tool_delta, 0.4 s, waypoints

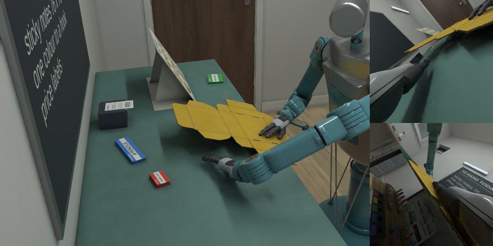R 264 821 1373, -58 73 -38, -35 -64 -69, 30, tips 56 103 74, 27 143 96, 4 153 102. L 78 792 1100, -20 94 29, 53 35 -77, 30, tips 56 -104 74, 26 -144 97, 4 -153 102. Base. Camera 1582, -3 46 89, 100 6 0

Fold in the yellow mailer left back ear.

R500492512502496498497t501498503i500495505m501496505 L521453518500500500499t500500500i500501500m500500500 B500500500
